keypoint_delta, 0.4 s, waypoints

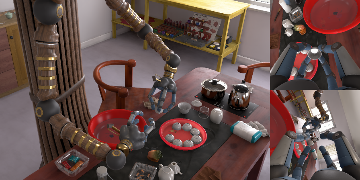R 53 886 1163, 41 0 91, 84 -38 -38, 54, tips 0 -37 179, 37 0 179, 0 36 179, -38 0 179. L 148 970 1392, -28 78 -57, -96 -23 16, 41, tips 0 29 179, 31 0 178, 0 -32 178, -31 0 179. Base. Camera 1108, 1 52 85, 100 -2 0

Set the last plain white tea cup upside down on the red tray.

R500500500496502502504498498i501500500m500500500r499500500 L480500446489413442456416438t500496498i494500497m500506498r507501497 B500500500
